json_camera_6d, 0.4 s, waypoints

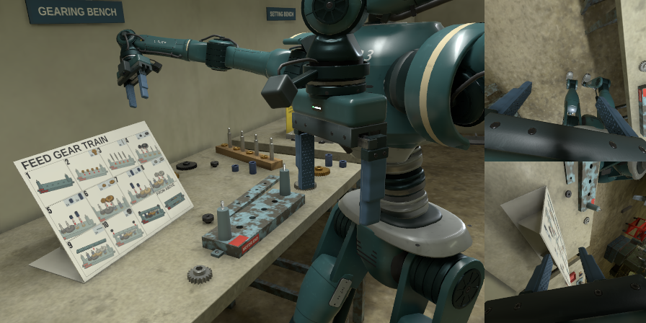R -304 -184 1162, 24 90 -35, 74 -41 -54, 46. L 109 39 470, 6 95 30, -41 -25 88, 110. Base. Camera 492, -6 -95 -30
{"right": {"position": [-0.304, -0.184, 1.162], "rotation": [0.628, 0.133, 0.767, 0.740, -0.405, -0.536], "gripper": 0.046}, "left": {"position": [0.109, 0.039, 0.470], "rotation": [-0.909, 0.179, -0.376, -0.412, -0.254, 0.875], "gripper": 0.110}, "base": [0.000, 0.000, 0.000]}

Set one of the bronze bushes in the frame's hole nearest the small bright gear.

{"right": {"position": [-0.304, -0.184, 1.163], "rotation": [0.628, 0.134, 0.766, 0.740, -0.406, -0.536], "gripper": 0.046}, "left": {"position": [0.110, 0.038, 0.470], "rotation": [-0.909, 0.178, -0.376, -0.412, -0.253, 0.876], "gripper": 0.110}, "base": [-0.104, -0.065, 0.013]}
